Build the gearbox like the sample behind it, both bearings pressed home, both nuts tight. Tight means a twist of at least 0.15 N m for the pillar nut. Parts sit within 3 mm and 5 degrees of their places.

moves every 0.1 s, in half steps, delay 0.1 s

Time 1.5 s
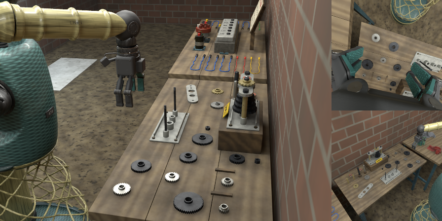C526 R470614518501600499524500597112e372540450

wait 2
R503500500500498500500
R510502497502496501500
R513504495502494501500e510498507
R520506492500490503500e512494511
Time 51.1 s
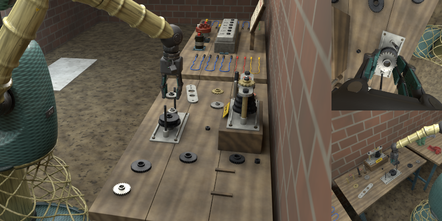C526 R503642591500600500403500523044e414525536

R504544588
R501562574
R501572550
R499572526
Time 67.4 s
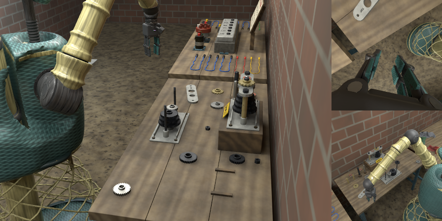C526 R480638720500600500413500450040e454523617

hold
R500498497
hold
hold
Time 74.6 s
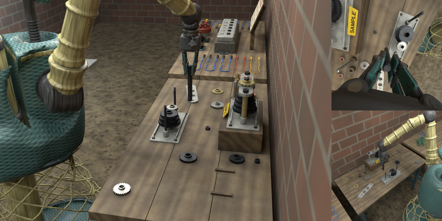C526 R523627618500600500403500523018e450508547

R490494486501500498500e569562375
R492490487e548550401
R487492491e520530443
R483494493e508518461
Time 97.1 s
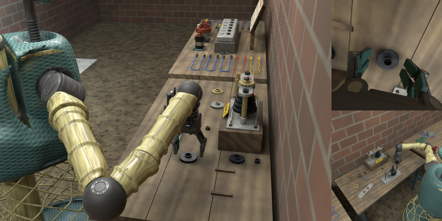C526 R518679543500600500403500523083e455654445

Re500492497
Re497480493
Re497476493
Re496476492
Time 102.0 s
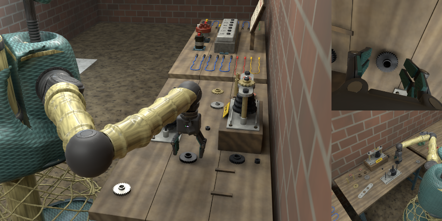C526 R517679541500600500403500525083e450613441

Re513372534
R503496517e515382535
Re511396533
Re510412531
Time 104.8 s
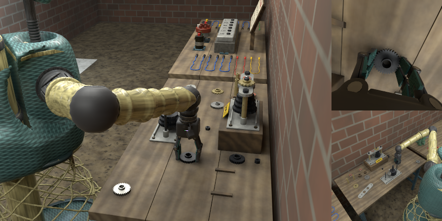C526 R517686544500600500403500523061e455589448

R499498502
R499488502
R499474502e491512491
R499452504e489530485
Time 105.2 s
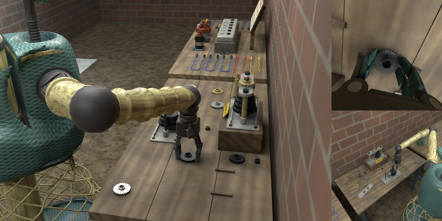C526 R517685544500600500403500523061e454589448

R497430508e488540482
R496414517e498534489
R492408529e514532498
R488414538e533560499
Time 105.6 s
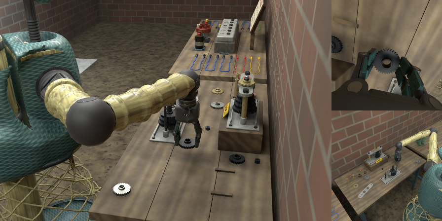C526 R516671546501600500403500523061e452596445

R485424546e557588509
R485434553e578604521
R483442562
R480446569
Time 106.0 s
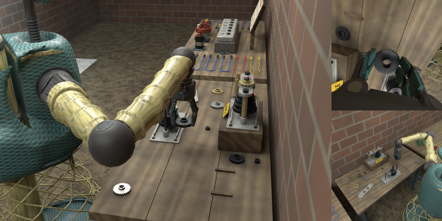C526 R513652557501600500403500523061e463612447

R477452577
R478460580
R480470569
R483476559e569520566
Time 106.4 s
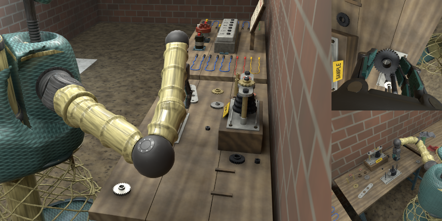C526 R508642573500600500403500523061e488633462

R483480552500502500500e550496547
R481478558e551486553
R478478573502500501500e559484566
R478482580
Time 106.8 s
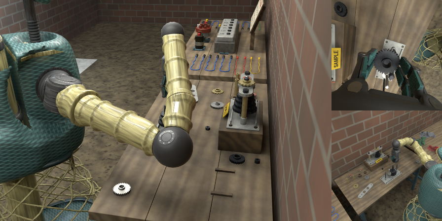C526 R504638586501600499403501524061e501634476

R478498573e544472558
R482512556
R489516529e509480509
R495520511e496488492
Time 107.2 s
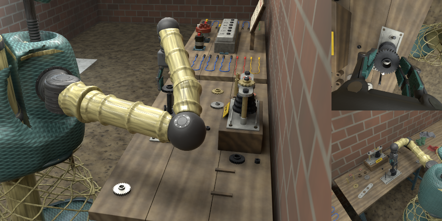C526 R500637599500600499403500523061e512630490

R499510502e495494489
hold
R500498500
hold
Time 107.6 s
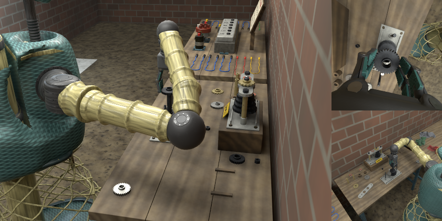C526 R500640601500600500403500523061e511628489

hold
hold
hold
R498498499
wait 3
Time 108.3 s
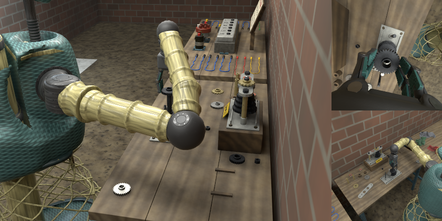C526 R500640600500600500403500523061e511628489

hold
R499500502
R498502503
R498504503
R498504503
R499504502
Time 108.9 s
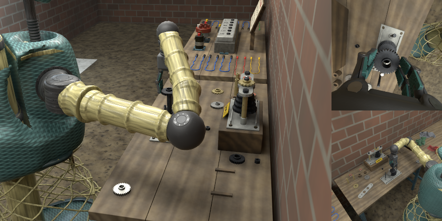C526 R500641601500600500403500523061e511628489

R499506502
R499506502
R499504502
R497504500
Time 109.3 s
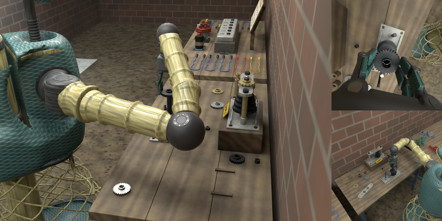C526 R500643601500600500403500523061e511629488

R497504500
R500502500
Re483446476
hold
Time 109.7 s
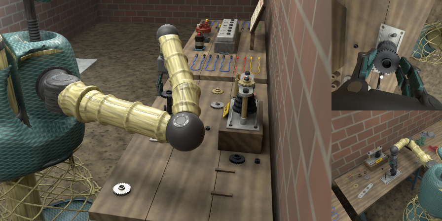C526 R500644601500600500403500523061e510629488

Re483446478
hold
R497496500
hold
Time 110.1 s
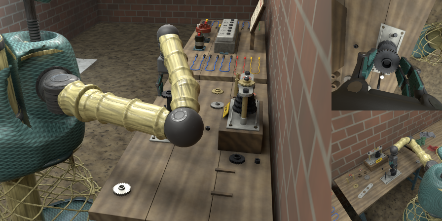C526 R500644601500600499403500523061e509623486

hold
R498506503
R495518504
R498538503
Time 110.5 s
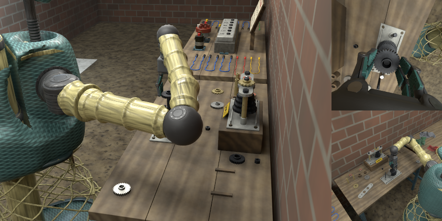C526 R500645601500600500403500523061e509622485

R499554502
R499562502
R499558502e494524488
R499544502
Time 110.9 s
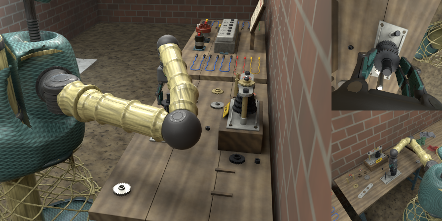C526 R500656601500600499403500524061e507625484

R499526502
R497508500
R497502500
hold
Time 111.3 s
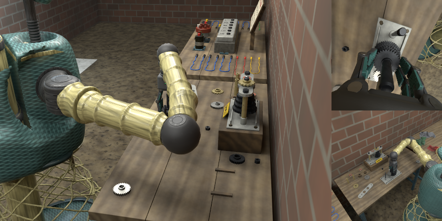C526 R499663601500600500403500524061e507628483

hold
R500498500
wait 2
R499498502
R499500502500500500513
hold
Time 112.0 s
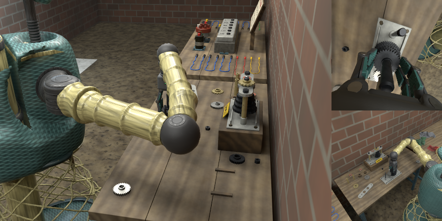C526 R500663601500600500403500523061e507628483

hold
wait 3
R499498502
R499490502e502492501
R500476500e498476499
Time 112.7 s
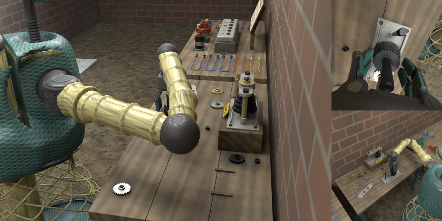C526 R499663601500600500403500523074e507628483

R500464500e500462500
R499454502e502456501
R499446502e502452501
R499446502e502452501
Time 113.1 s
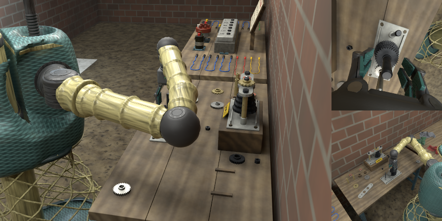C526 R500657601500600500403500523074e507620483

R497454500e500456500
R500460500e500458500
R500456500e500458500
R499454502e500454503
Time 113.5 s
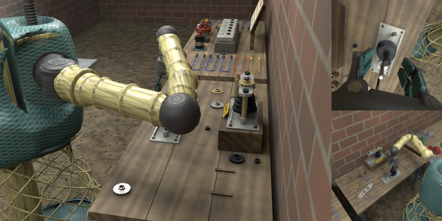C526 R499646601500600500403500523074e507610483

R499456502e500456500
R499462502e500462500
R500464500e500464500
R500462500e500462500
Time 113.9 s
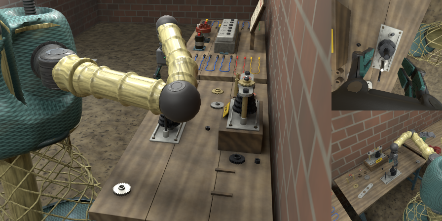C526 R499636601500600500403500523074e507601483

R499458502e500458500
R497464500e498460499
R499476502e500470497
R500490500
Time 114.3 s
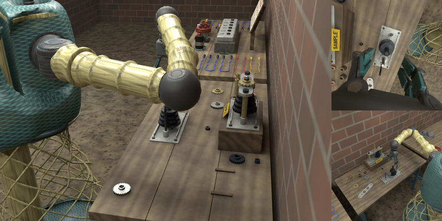C526 R499627601500600500403500523074e507592483

hold
hold
hold
hold
